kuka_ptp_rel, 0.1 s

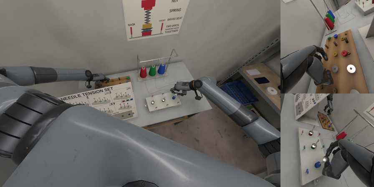R joints 36 48 -55 96 82 -51 -43, 524 -106 108, -1 0 -100, 15 99 -1, 8, tips 17 28 107, 25 61 108, 6 44 67, -13 41 60. L joints -1 88 -44 99 112 -12 -41, 413 479 64, 0 0 -100, -91 41 0, 19, tips 17 -22 107, 26 -71 109, 6 -44 75, -13 -40 67. Torso joints 856. Base. Head 22 62. Camera 110 24 742, 44 17 -88, 37 -93 0

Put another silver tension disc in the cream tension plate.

R: PTP_REL {A1 -0.01, A2 -0.09, A3 0.00, A4 -0.28, A5 0.10, A6 0.02, A7 -0.26}
R: GRIP(6.4)
R: SET_index({index_x -0.1, index_y 1.1, index_z 0.5})
L: PTP_REL {A1 0.02, A2 -1.71, A3 -0.11, A4 -1.38, A5 -0.51, A6 -0.16, A7 -0.73}
L: GRIP(19.3)
